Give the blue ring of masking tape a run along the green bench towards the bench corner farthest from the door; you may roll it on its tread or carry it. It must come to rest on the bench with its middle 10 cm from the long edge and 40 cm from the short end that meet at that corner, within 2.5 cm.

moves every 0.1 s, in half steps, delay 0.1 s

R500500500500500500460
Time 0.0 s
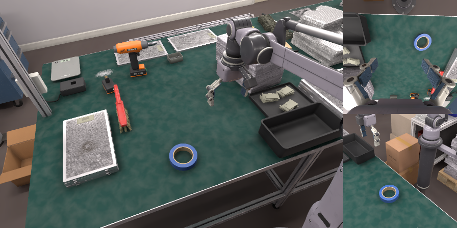C546 R540623385500600500405500468106

R487514501500494500460
R468534502500482500460
R449554503500472500460
R435572504500466500482
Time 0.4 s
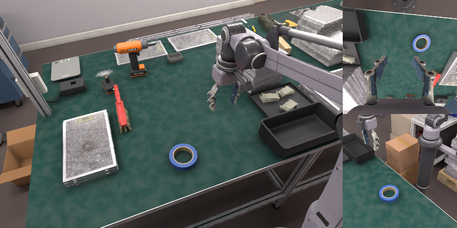C546 R534630385500600500410500457053

R430582502500464500500
R430586502500462500500
R435590504500462500500
R439594505498462501500
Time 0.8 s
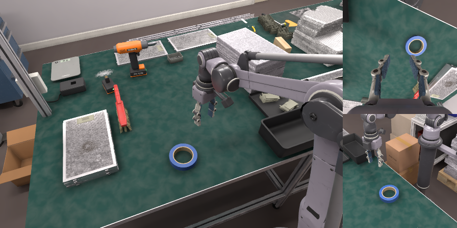C546 R519649386501600501425501434051

R448594504498462501500
R456596502501462502500
R466588501501464502500
R478574500500468500500
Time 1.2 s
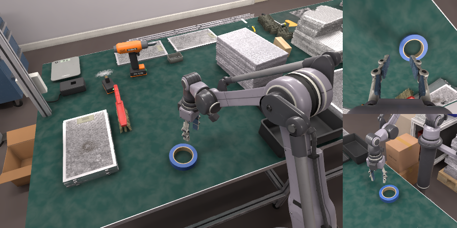C546 R510669387500600500446500416051

R489556500500476500500
R496538501500486500500
R500520500500494500500
hold
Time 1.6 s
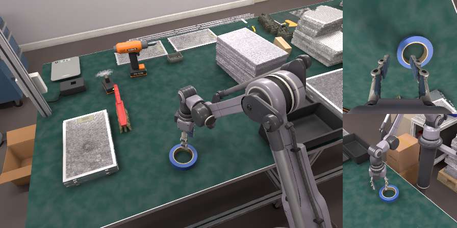C546 R508678387500600500457500410051

hold
R500502500
R498514501
R498528501498498501500
R499538503
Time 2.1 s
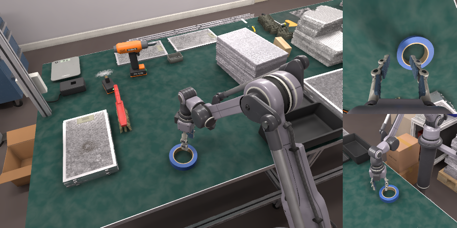C546 R508680387500600500457500410051

R499540503
R498532501
R500520500
R500508500
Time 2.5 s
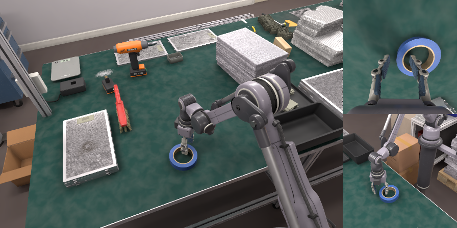C546 R508688387500600499458499409051

hold
R500500500500500500460
R500500500500500500460
R500500500500500500460
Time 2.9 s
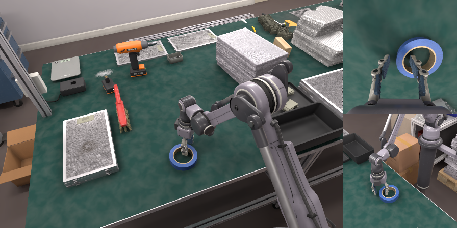C546 R508688387500600499458500409040

R500500500500500500470
hold
hold
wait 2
R494480496
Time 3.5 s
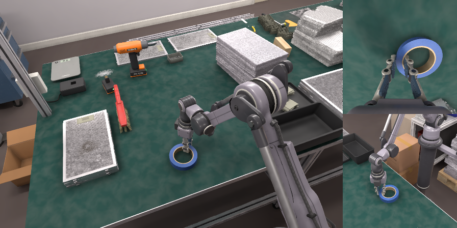C546 R508688387500600499458499409018

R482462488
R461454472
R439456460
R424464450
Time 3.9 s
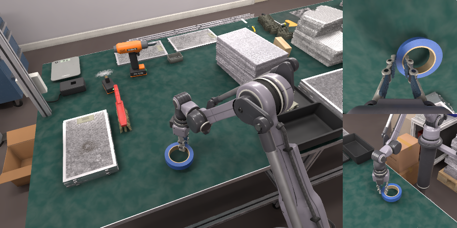C546 R500680382500600500458500409018

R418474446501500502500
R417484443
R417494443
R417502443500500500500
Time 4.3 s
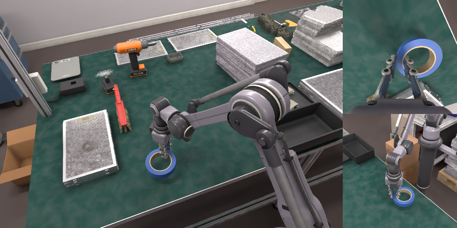C546 R482676370500600501458500409018

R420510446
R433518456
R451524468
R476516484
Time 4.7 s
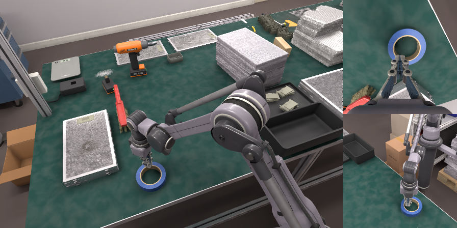C546 R468679361500600501458501409000

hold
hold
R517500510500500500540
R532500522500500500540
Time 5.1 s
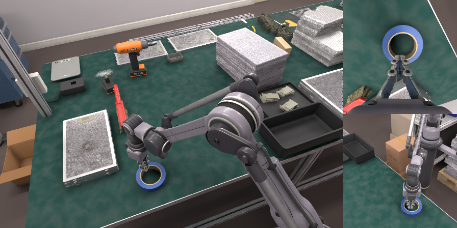C546 R468680361500600501458501409000

R538500526500500500540
R537500524498500501538
R529500519
R518500512
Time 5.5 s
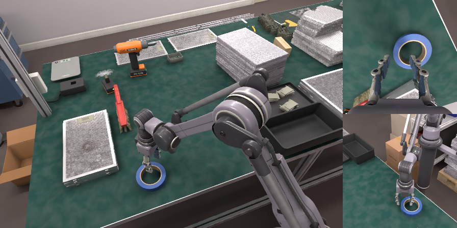C546 R476680366499600500458500409051

R509500505
hold
hold
hold
R498512501
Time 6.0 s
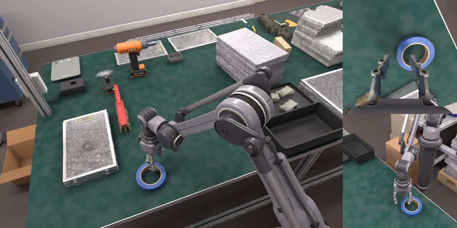C546 R477680367500600500458500409051

R498524501
R498532501
R500534500501502497500
R500526500
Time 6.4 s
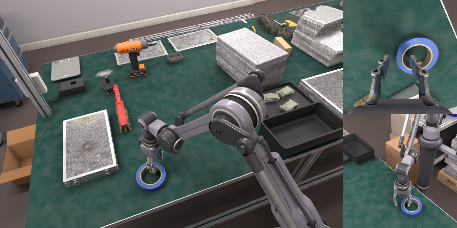C546 R477686367500600500457500409051

R500516500500500500500
R501508502
hold
hold
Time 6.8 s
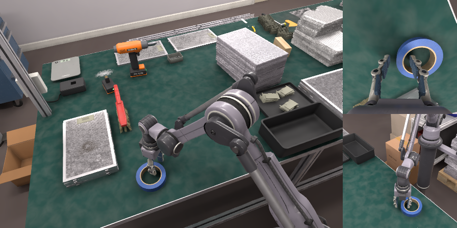C546 R477688367500600500458500409051

R500500500500500500460
R500500500500500500460
R500500500500500500460
R500500500500500500468
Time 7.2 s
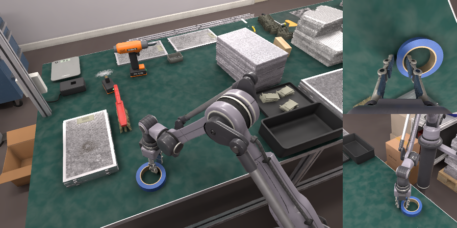C546 R477688367500600500458500409016

R500500500
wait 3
R495484498
R488470492
R471466481
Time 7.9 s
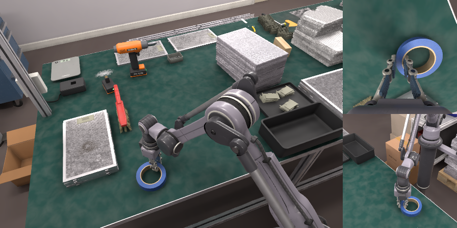C546 R476686367500600500457500409015

R457472472
R455488468
R464504474
R477514485
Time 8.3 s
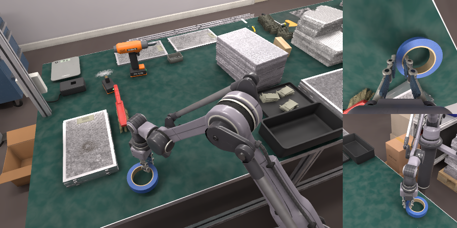C546 R468682361501600500457501410015

R489516494
hold
hold
R500500500
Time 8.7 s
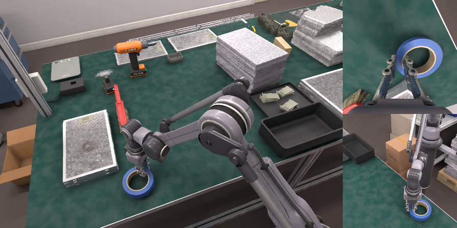C546 R465684360500600500458500409015

hold
R500502500
R499510498
R499520498
R499520498
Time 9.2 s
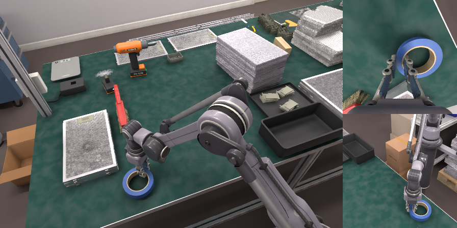C546 R465687359500600500457500409015

R499512498498500501500
hold
hold
R500502500500500500536
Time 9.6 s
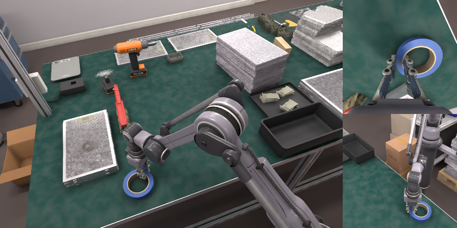C546 R465688359500600500457500409015

hold
hold
hold
hold
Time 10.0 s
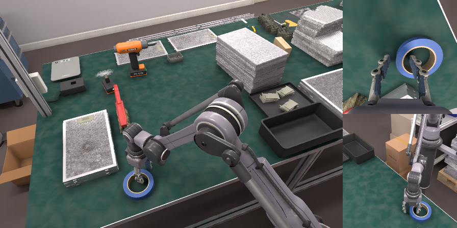C546 R465689359500600500457500409052

hold
R500494500
R500466500
R501438502500500500540
R500422500500500500540
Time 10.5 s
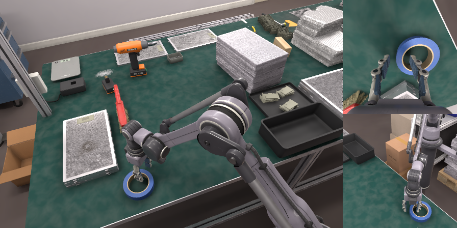C546 R465682359500600500458500409055

R500420500500500500540
R500432500500500500533
R500450500
R500472500
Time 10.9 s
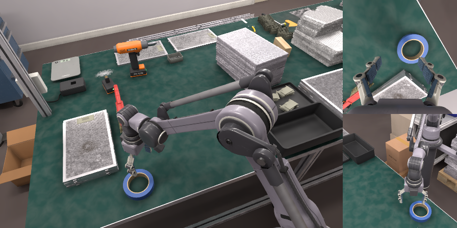C546 R465667359500600500458500409098

hold
hold
hold
hold
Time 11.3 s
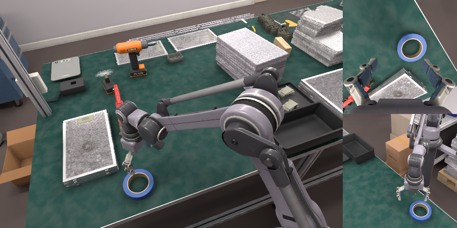C546 R465666359500600500457500409106

hold
hold
hold
hold
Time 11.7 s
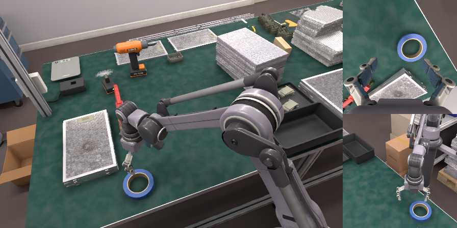C546 R465666359500600500457500409106

hold
hold
hold
hold
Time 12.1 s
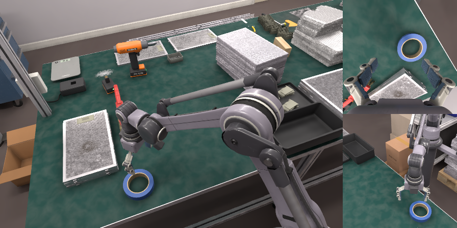C546 R465666359500600500457500409106

done
